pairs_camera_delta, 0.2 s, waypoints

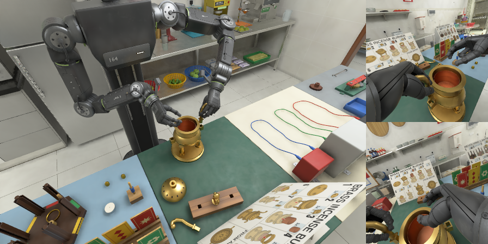R -18 -14 714, 88 35 31, -2 69 -72, 31, tips 13 18 104, 20 61 105, 5 61 105, -8 34 56, -18 32 50. L 79 -38 767, -50 70 51, -11 -64 76, 5, tips 13 -32 104, 18 -48 104, 5 -51 104, -8 -34 56, -17 -33 50. Base. Camera 705, -4 -72 -69

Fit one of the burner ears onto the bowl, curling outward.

R: position x=+0 y=+0 z=+0 thumb thumb_x=+0 thumb_y=+0 thumb_z=+0 index index_x=+0 index_y=+0 index_z=+0 middle middle_x=+0 middle_y=+0 middle_z=+0 ring ring_x=+0 ring_y=+0 ring_z=-1 little little_x=+0 little_y=+0 little_z=+0 | L: position x=-1 y=+11 z=+10 rotation rx=+0.0 ry=+0.2 rz=-0.2 grip=-5 thumb thumb_x=-2 thumb_y=-12 thumb_z=-5 index index_x=+0 index_y=+3 index_z=-1 middle middle_x=+0 middle_y=+8 middle_z=-3 ring ring_x=+0 ring_y=+0 ring_z=+0 little little_x=+0 little_y=+0 little_z=+0 | base forward=+0 left=+0 turn_left=+0.0
